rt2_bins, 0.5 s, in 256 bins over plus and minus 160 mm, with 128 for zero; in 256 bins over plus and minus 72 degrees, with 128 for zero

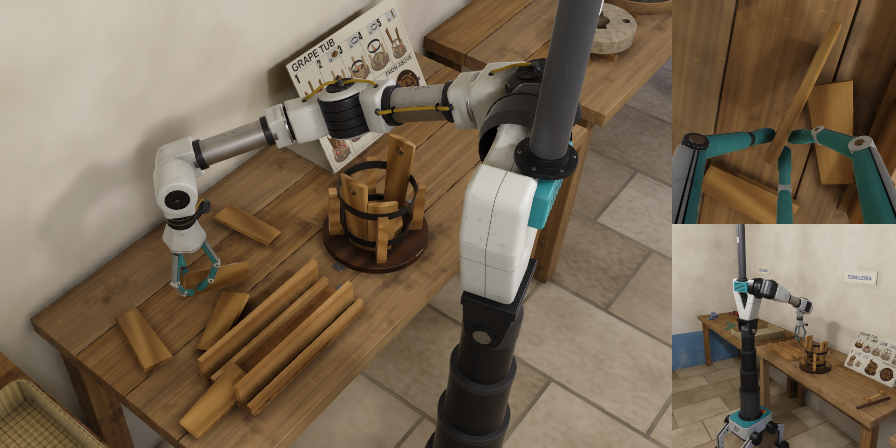R 631 7 69, 1 -1 -100, -87 50 -1, 13, tips 0 -18 199, 10 5 198, -9 6 198. Base. Camera -142 960 1459, 30 -64 -71, -91 -42 0

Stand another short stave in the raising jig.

0 101 80 172 128 128 128 239 128 127 128 127 129 128 129 130 128 128 128 128
